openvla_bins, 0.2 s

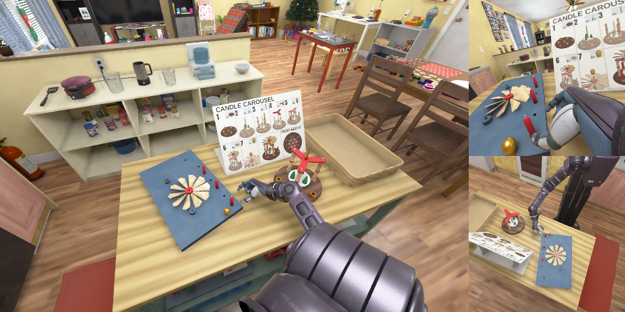R 26 149 735, -77 57 29, -23 -68 70, 27, tips 13 12 104, 13 67 105, 5 37 63, -8 33 56, -18 33 50. Base. Head -43 44. Camera 690, 0 -72 -70

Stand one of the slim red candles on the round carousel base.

127 129 129 128 125 128 84 128 128 128 128 128 128 128 128 128 128 128 128 128 128 128 128 128 128 128 128
